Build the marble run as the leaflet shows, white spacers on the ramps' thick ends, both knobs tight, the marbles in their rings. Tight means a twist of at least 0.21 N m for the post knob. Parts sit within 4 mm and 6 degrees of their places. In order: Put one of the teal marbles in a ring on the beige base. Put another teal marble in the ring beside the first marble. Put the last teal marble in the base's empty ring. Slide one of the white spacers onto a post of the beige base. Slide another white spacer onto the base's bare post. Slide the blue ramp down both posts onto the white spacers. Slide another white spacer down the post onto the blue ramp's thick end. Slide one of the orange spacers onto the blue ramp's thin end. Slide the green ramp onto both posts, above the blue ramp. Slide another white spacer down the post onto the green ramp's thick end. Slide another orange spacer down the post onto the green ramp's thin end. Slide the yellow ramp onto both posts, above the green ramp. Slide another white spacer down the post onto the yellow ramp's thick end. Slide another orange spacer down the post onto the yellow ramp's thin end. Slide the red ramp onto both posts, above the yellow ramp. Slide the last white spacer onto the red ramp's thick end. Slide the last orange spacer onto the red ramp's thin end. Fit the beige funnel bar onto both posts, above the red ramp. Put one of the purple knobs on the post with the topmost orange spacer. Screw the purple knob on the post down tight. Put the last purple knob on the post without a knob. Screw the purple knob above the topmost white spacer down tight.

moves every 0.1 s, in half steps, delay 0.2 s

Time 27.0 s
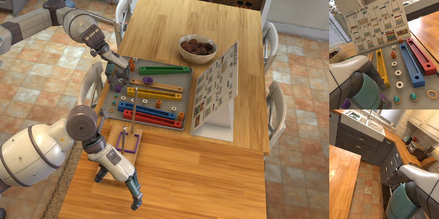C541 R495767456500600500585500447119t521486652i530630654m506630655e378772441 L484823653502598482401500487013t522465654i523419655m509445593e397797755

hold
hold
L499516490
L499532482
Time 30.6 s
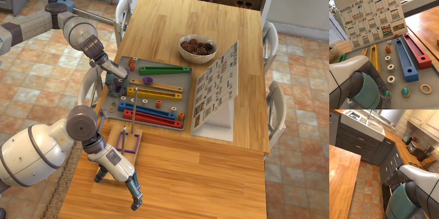C541 R495767456500600500585500447119t521486652i530630654m506630655e378771441 L483832649502598482401500487002t521458654i525426656m509446583e398800754

L501420496498500499500t501494499m500499499
L498410486496500499500t501495499i500505498m500500501
L498434449494500500500m500500502e544478471
L497470409494500500500m500500502e565486452
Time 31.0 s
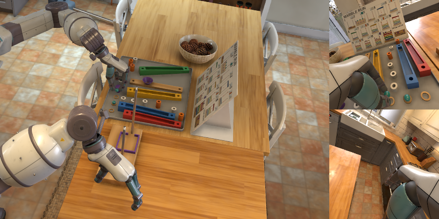C541 R495767456500600500585500447119t521486652i530630654m506630655e378771441 L484818648503598481401500486003t521458654i524426655m509445582e401796753

L496496385494500500500i501506499m500500502e578500438
L496502378491500498500e578504430
L495506381491500498500
L494504383491500498500
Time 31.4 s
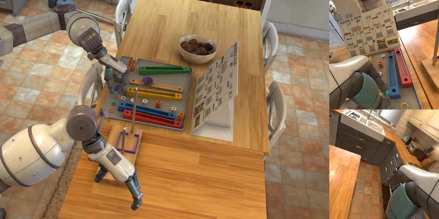C541 R495767456500600500585500447119t521486652i530630654m506630655e378771441 L483814627503597476401500486003t521458654i524426656m509445585e415795741

L494506383491502498500t501493498e569508420
L494506383491502498500i501507498m500500499e565506415
L495506383491500498500t501492498i501508498m500500498e562506411
L495504381491500498500m500500497e558508406
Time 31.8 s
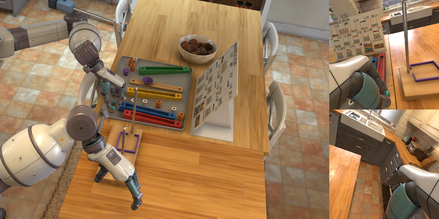C541 R495767456500600500585500447119t521486652i530630654m506630655e379772441 L482815602504595470401500487002t521458654i524426656m509445585e430797724

L493504381491500498500e554506405
L494504383491500498500m500500498e549508403
L494506383491500498500e544508400
L496504385491500498500e538508402
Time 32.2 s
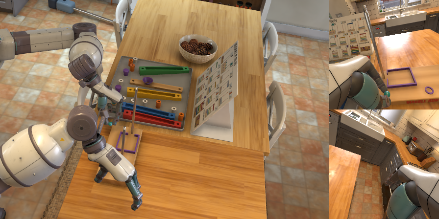C541 R495767456500600500585500447119t521486652i530630654m506630655e378772441 L481816578504593465401500487002t521458654i524426656m509445582e441798705

L496504391491500498500e531506406
L495504402493500498500e525508414
L495504424495500497500e518506432
L497502447496500499500e511504453
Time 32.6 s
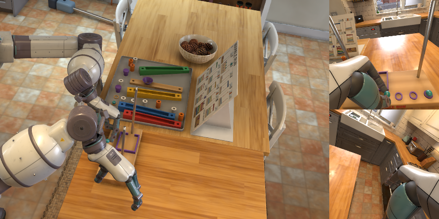C541 R495767456500600500585500447119t521486652i530630654m506630655e378771441 L480817555505592460401500487002t521458654i524426656m509445581e449799685

L499500473t501493498
L500498492498500499500t501495499i501505498m500500501
Lm500500502
L501500502m500500503
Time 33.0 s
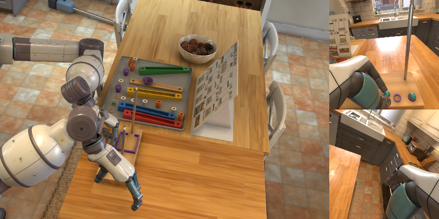C541 R495767456500600500585500447119t521486652i530630654m506630655e378772441 L480817548505591458401500487002t521458654i524426656m509445581e450800678

hold
hold
hold
hold
L502510485
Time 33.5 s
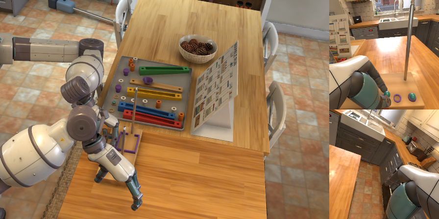C541 R495767456500600500585500447119t521486652i530630654m506630655e378772441 L480817548505591458401500487003t522459654i524426655m509445584e450800679

L506522469
L505530461
L505528467
L503524480
L500520494e499506498
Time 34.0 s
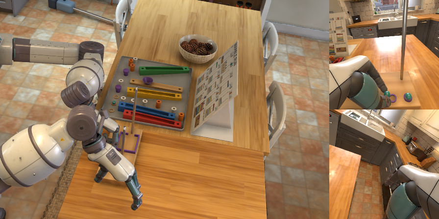C541 R495767456500600500585500447119t521486652i530630654m506630655e378772441 L481822541505591458401500487003t522459654i524426655m509445584e451803673

L498512501
hold
hold
hold
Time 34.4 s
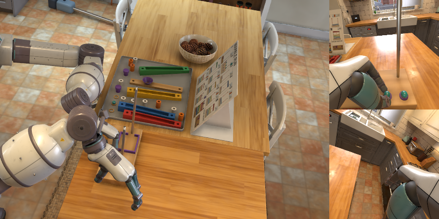C541 R495767456500600500585500447119t521486652i530630654m506630655e378772441 L481825540505591458401500487003t522458654i524426655m509445584e451804672

Lt500497499i500503499
Lt501500500i500501500
Lt500501500i500499500
Lt500501500
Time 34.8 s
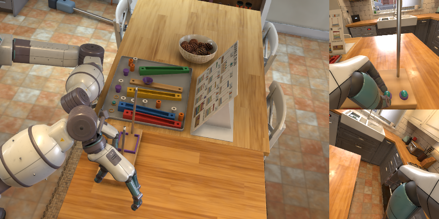C541 R495767456500600500585500447119t521486652i530630654m506630655e378772441 L481825540505591458401500487003t522459654i524425655m509445584e451804672

Lt500501500i500499500
Lt500502500i500499500
Lt500505500i500495500
Lt500506499i499494499m500501504
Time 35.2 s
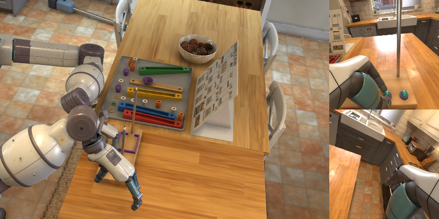C541 R495767456500600500585500447119t521486652i530630654m506630655e378772441 L481825540505591458401500487006t522460654i524424655m509445584e451804672

Lt499504499i499496499m500502505
Lm500502505
Lt500499500m500500503
Lt500499500m500499503
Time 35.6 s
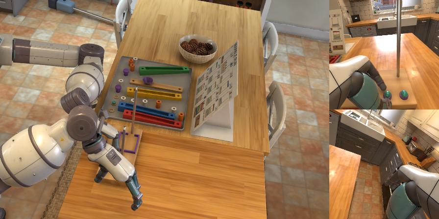C541 R495767456500600500585500447119t521486652i530630654m506630655e378772441 L481825540505591458401500487012t521466653i523419654m509447589e451804672

L501488502
L500464508m500499502
L500450529
L500454558502502501500e493472550
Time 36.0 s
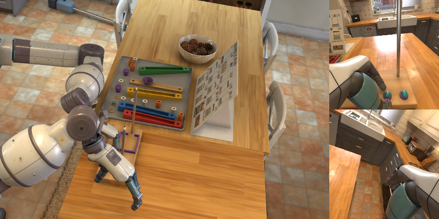C541 R495767456500600500585500447119t521486652i530630654m506630655e378772441 L481823541505591458401500487012t521465653i523419654m509446592e451802673

L503470589506504500500e485476579
L504482607508506500500e477486594
L504492615509506502500e470494604
L502498616507504504500e465496602
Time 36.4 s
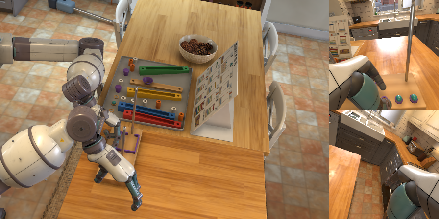C541 R495767456500600500585500447119t521486652i530630654m506630655e378772441 L481815557505592461401501489012t521465653i523419654m509446593e448798687

L502498616509504502500e459496603
L503496613509506502500e455496598
L504496615509506502500e448494602
L504498615509504502500e445494597
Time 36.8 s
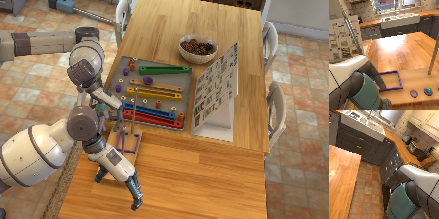C541 R495767456500600500585500447119t521486652i530630654m506630655e378772441 L481815578503594465400501492012t521465653i523419654m509446593e440797708

L502496616509504502500e440494594
L504496615509504502500e437494587
L504496615509506502500e432496588
L504498615509506502500e428494583
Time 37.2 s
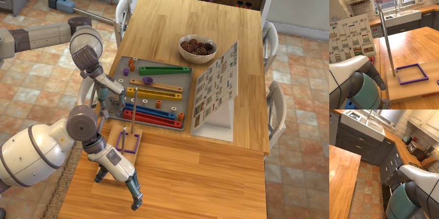C541 R495767456500600500585500447119t521486652i530630654m506630655e378772441 L482814602502596471400500496012t521465653i523419654m509446593e427796728

L502496616509504502500e426494577
L502496616509504502500e423494574
L503510603508504500500e427498565
L503530582508504500500
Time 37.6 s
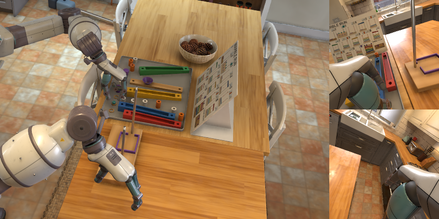C541 R495767456500600500585500447119t521486652i530630654m506630655e378772441 L482813626500597476400500499012t521465653i523419654m509446593e412795744

L500546552508504500500
L500548523506504500500
L501536504
hold
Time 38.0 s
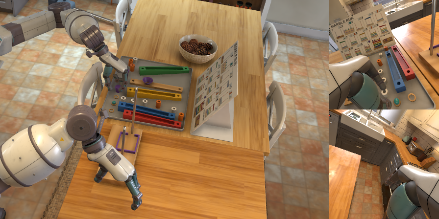C541 R495767456500600500585500447119t521486652i530630654m506630655e378772441 L482820641500598482400500502012t521465653i523419654m509446593e403797751

hold
hold
L500500500
hold
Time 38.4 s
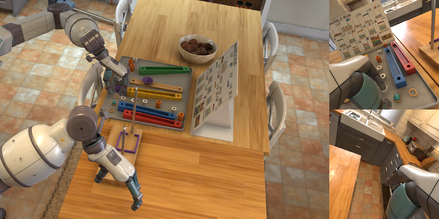C541 R495767456500600500585500447119t521486652i530630654m506630655e378772441 L482823641500598482400500503012t521465653i523419654m509446593e402798751

hold
L499514490
L498530480
L499538475
L500536479
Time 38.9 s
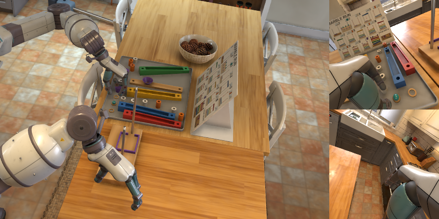C541 R495767456500600500585500447119t521486652i530630654m506630655e378772441 L482827639500598482400500503012t521465653i523419654m509446593e403800751

L501530487500500500500
L500524494e501504498
L499512498
hold
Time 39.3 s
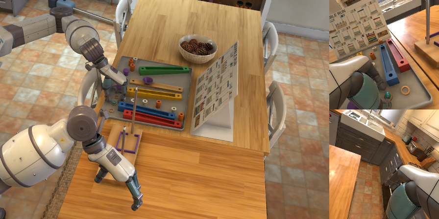C541 R495767456500600500585500447119t521486652i530630654m506630655e378772441 L482832637499598483400500503012t521465653i523419654m509446593e405802749

L500504500
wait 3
L500502500t501501500
hold
hold
Lt500498500i500502500
Lt500496500i500503500
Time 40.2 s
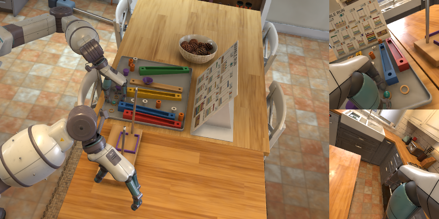C541 R495767456500600500585500447119t521486652i530630654m506630655e378771441 L482832636499598483400500503012t521464653i523419654m509446593e405802749

Li500503500
Lt500496500i500503500
Lt500495500i500503500
Li500503500
Lt501494500i501504501
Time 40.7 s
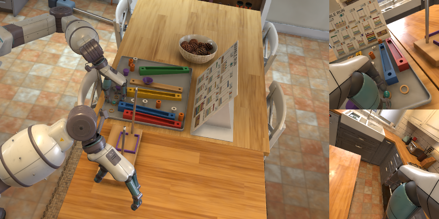C541 R495767456500600500585500447119t521486652i530630654m506630655e378771441 L482832636499598483400500503009t521463653i523422655m509446593e405802749

Lt501493499
Lt501493499i500500499
Lt500497499i500504499
Lt501494498i501507498m500500498
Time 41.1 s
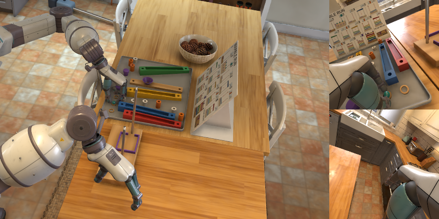C541 R495767456500600500585500447119t521486652i530630654m506630655e378771441 L482832636499598483400500503004t521459654i524425656m509446593e405802749

Lt500493498i501509498m500501496
Lt501492498
Lm500500496
Lm500500496
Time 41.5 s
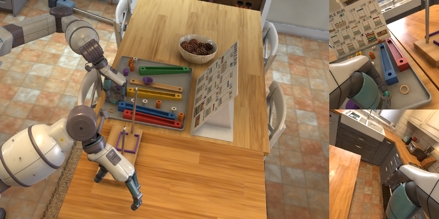C541 R495767456500600500585500447119t521486652i530630654m506630655e378771441 L482832636499598483400500503003t521459653i524426655m509446590e405802749

Lm500500496
Lm500500496
L502488499
L502464499m500499497
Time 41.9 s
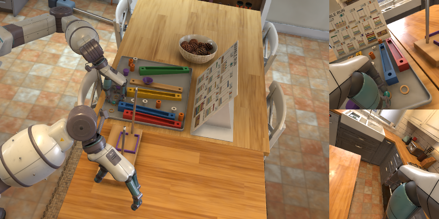C541 R495767456500600500585500447119t521486652i530630654m506630655e378771441 L482832636500598482400500503003t521459653i524427655m509446585e405802749

L501432498498500501500t501494499i501506499
L499410496496502501500t500495499i500504499m500499500e510464497
L494418471494504500500m500500502
L488452429492506500500i501505499
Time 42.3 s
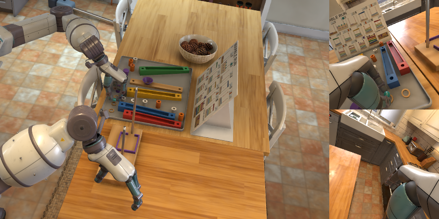C541 R495767456500600500585500447119t521486652i530630654m506630655e378771441 L482823636499598482400500503003t521459654i524426655m509445582e407798748

L482488395492506502500m500501502
L481504383492504502500e570504432
L480506381490504501500e566502431
L480504385489504499500
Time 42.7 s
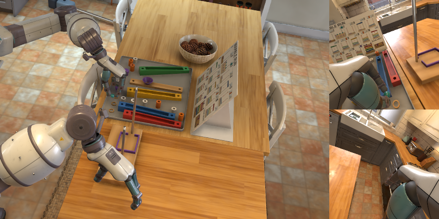C541 R495767456500600500585500447119t521486652i530630654m506630655e378771441 L479814621498597476400500507003t521459654i524426656m509446584e418797738

L478506386490506501500
L480508385490506501500t501494498i501506498e558512421
L481508385492504500500t501493498i501507498m500499499e556508419
L480506385492504500500m500499498e553510416
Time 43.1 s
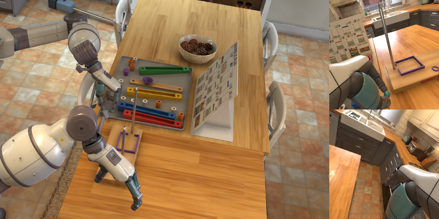C541 R495767456500600500585500447119t521486652i530630654m506630655e378772441 L475815597497595470401500510003t521459654i524426656m509446584e431799723

L481506383490504501500m500499498e549514411
L486508385490504501500m500500498e544516408
L509506402490506501500e534514422
L547504432490506501500e520516446
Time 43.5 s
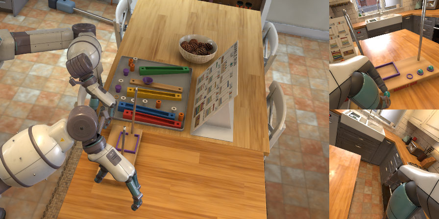C541 R495767456500600500585500447119t521486652i530630654m506630655e378771441 L472817572495593465401499513003t521459653i524426655m509445582e442801704

L569502464492504500500e509514474
L565500486492502500500e503512489
L540500495
L519500501
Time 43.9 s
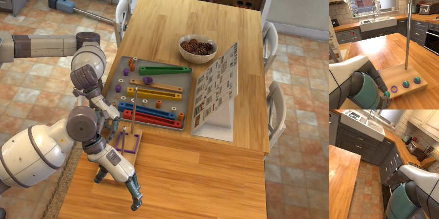C541 R495767456500600500585500447119t521486652i530630654m506630655e378772441 L480817559492591460401499516003t521459653i524427655m509445581e445803696

L504500501i501506498
Lt501495499i500504499m500500501
L500500500499500498500m500500502
Lm500500503
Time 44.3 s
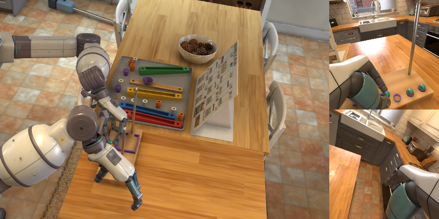C541 R495767456500600500585500447119t521486652i530630654m506630655e378772441 L484817559492591458401499517003t521459653i524426655m509445582e445804696

Li501505498
hold
hold
L498510484
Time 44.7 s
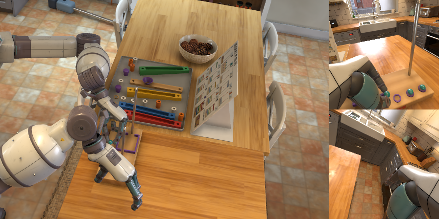C541 R495767456500600500585500447119t521486652i530630654m506630655e378772441 L484817559493591458401500517003t521459653i524426655m509445584e445804696

L495520468
L495528462
L497528468
L496526480
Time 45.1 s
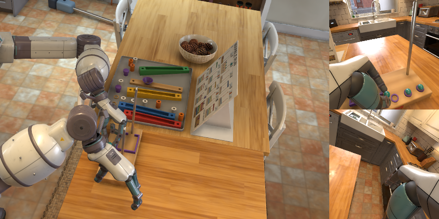C541 R495767456500600500585500447119t521486652i530630654m506630655e378772441 L484820555493591458401500517003t521459653i524426655m509445585e446806692

L498520494e499506498
L500512500
hold
hold
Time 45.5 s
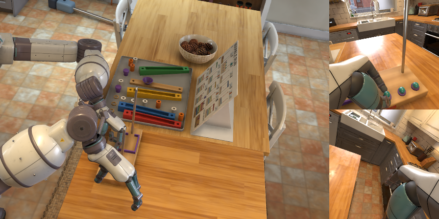C541 R495767456500600500585500447119t521486652i530630654m506630655e378772441 L483825551493591458401500517003t521459653i524426655m509445585e446807690

hold
L500502500
Lt501496499i500504499
Lt500499500i500501500
